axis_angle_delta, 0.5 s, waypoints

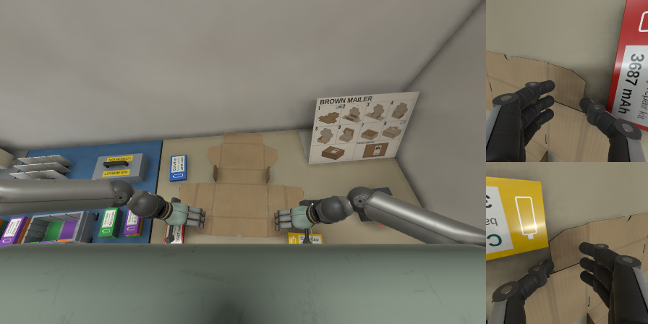R 297 -159 31, 1 47 -88, 2 88 47, 35, tips 0 -27 145, 23 26 147, 0 26 147, -23 26 147. L 304 183 35, -1 -47 -88, 3 88 -47, 35, tips 0 27 145, 23 -25 147, 0 -25 147, -23 -25 147. Base. Head 0 60. Camera 121 0 812, 50 0 -87, 0 -100 0

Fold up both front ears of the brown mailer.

right position: -0.1 0.0 -0.2; rotation: -0.80 -0.41 0.43 0.1; gripper: 3.5; thumb: 0.0 0.0 0.1; index: 0.0 0.0 0.0; middle: 0.0 0.0 0.0; ring: 0.0 0.0 0.0
left position: -0.1 0.5 -0.5; rotation: 0.87 -0.28 0.40 0.1; gripper: 3.5; thumb: 0.0 0.0 0.0; index: 0.0 0.0 0.0; middle: 0.0 0.0 0.0; ring: 0.0 0.0 0.0
base: 0.0 0.0 0.0
